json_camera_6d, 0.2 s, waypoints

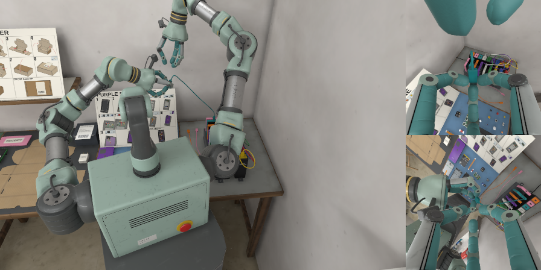R -126 -285 1025, -24 80 55, 94 4 35, 25, tips 0 -20 147, 18 10 146, -18 10 147. L -140 -199 1088, 72 15 68, 67 10 -74, 11, tips 0 16 133, 14 -9 132, -8 -5 129. Base. Camera 1002, 2 -75 -66
{"right": {"position": [-0.126, -0.285, 1.025], "rotation": [-0.256, -0.599, 0.759, 0.936, 0.044, 0.350], "gripper": 0.025, "thumb": [0.000, -0.020, 0.147], "index": [0.018, 0.010, 0.146], "middle": [-0.018, 0.010, 0.147]}, "left": {"position": [-0.140, -0.199, 1.088], "rotation": [0.173, -0.985, 0.027, 0.669, 0.098, -0.736], "gripper": 0.011, "thumb": [0.000, 0.016, 0.133], "index": [0.014, -0.009, 0.132], "middle": [-0.008, -0.005, 0.129]}, "base": [0.000, 0.000, 0.000]}

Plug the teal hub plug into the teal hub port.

{"right": {"position": [-0.128, -0.266, 1.038], "rotation": [-0.339, -0.591, 0.732, 0.903, 0.013, 0.429], "gripper": 0.025, "thumb": [0.000, -0.021, 0.147], "index": [0.019, 0.010, 0.147], "middle": [-0.018, 0.010, 0.147]}, "left": {"position": [-0.140, -0.199, 1.088], "rotation": [0.173, -0.984, 0.027, 0.670, 0.098, -0.736], "gripper": 0.000, "thumb": [0.000, 0.011, 0.130], "index": [0.009, -0.003, 0.128], "middle": [-0.006, -0.004, 0.129]}, "base": [0.000, 0.000, 0.001]}
